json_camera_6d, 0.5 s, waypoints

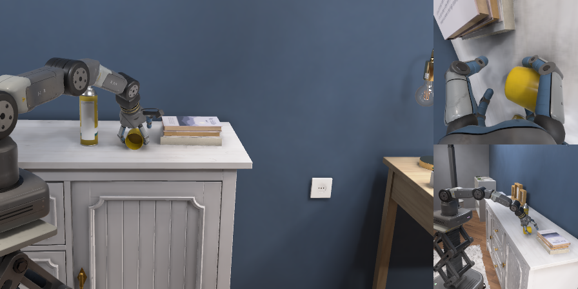R -255 -36 1921, 5 58 81, -76 54 -34, 76, tips 0 -46 123, 44 0 123, 0 43 123, -43 0 123. Camera 1462, 5 -96 -29
{"arm": {"position": [-0.255, -0.036, 1.921], "rotation": [0.642, 0.605, -0.471, -0.765, 0.544, -0.345], "gripper": 0.076, "thumb": [0.000, -0.046, 0.123], "index": [0.044, 0.000, 0.123], "middle": [0.000, 0.043, 0.123], "ring": [-0.043, 0.000, 0.123]}}

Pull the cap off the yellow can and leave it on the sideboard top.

{"arm": {"position": [-0.245, -0.051, 1.912], "rotation": [0.643, 0.597, -0.481, -0.765, 0.537, -0.356], "gripper": 0.075, "thumb": [0.000, -0.044, 0.123], "index": [0.045, 0.000, 0.123], "middle": [0.000, 0.045, 0.123], "ring": [-0.044, 0.000, 0.123]}}
